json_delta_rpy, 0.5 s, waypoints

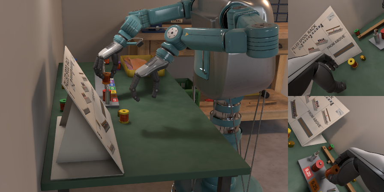R 572 76 104, 7 2 -100, 95 30 7, 26, tips 15 26 124, 21 66 125, 4 68 125. L 464 358 113, 0 0 -100, -96 -28 0, 51, tips 15 -14 124, 21 -80 125, 4 -80 125. Base. Camera 690 1512 535, -18 -92 -34, -98 18 3

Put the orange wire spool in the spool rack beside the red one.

{"right": {"position": {"x": -0.6, "y": 0.6, "z": -7.5}, "rotation": {"roll": 0.1, "pitch": -0.1, "yaw": 0.0}, "grip": 0.12, "thumb": {"thumb_x": 1.3, "thumb_y": 12.7, "thumb_z": -3.3}, "index": {"index_x": -0.5, "index_y": -9.1, "index_z": -2.3}, "middle": {"middle_x": 0.3, "middle_y": -4.4, "middle_z": -1.9}}, "left": {"position": {"x": -0.1, "y": -0.5, "z": -0.5}, "thumb": {"thumb_x": 0.1, "thumb_y": 0.3, "thumb_z": 0.0}, "index": {"index_x": 0.0, "index_y": -0.1, "index_z": 0.0}, "middle": {"middle_x": 0.0, "middle_y": 0.3, "middle_z": -0.1}}, "base": {"forward": -0.5, "left": -0.4, "turn_left": 0.0}}
